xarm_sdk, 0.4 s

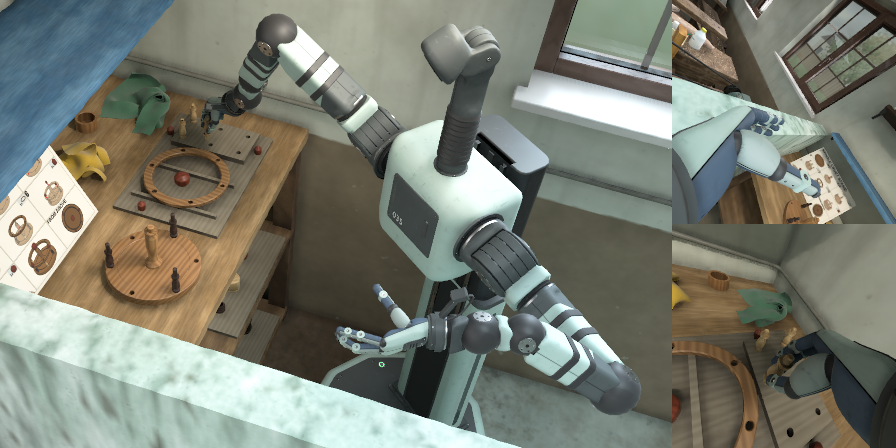R 242 -675 112, 35 -7 -93, -22 -98 0, 11, tips 12 27 104, 20 50 105, 5 51 106, -8 36 47. L 421 215 446, 34 -93 10, -92 -31 25, 81, tips 13 10 103, 18 -89 104, 3 -89 105, -11 -90 102. Base. Camera 1026 869 1553, -44 -54 -72, -83 55 9
right.set_servo_cartesian([241.7, -675.1, 112.0, -179.7, -20.8, -12.6])
right.set_gripper_position(113)
right.move_thumb(12.4, 27.1, 104.1)
right.move_index(20.0, 50.3, 105.4)
right.move_middle(4.9, 50.6, 105.5)
right.move_ring(-8.2, 35.8, 46.9)
left.set_servo_cartesian([420.5, 214.9, 445.9, 67.5, -74.3, 41.9])
left.set_gripper_position(850)
left.move_thumb(12.6, 10.3, 103.3)
left.move_index(17.7, -89.0, 104.3)
left.move_middle(3.4, -89.5, 105.3)
left.move_ring(-10.6, -90.1, 102.1)
base.move(0.0, 0.0, 0.0)

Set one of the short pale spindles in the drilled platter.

right.set_servo_cartesian([306.4, -613.1, 138.7, -179.8, -20.7, -12.3])
right.set_gripper_position(0)
right.move_thumb(13.6, 38.7, 100.3)
right.move_index(19.0, 44.5, 103.4)
right.move_middle(4.7, 44.6, 103.2)
right.move_ring(-8.2, 35.8, 46.8)
left.set_servo_cartesian([421.1, 215.5, 445.6, 67.3, -74.3, 42.0])
base.move(-0.2, -0.1, 0.0)
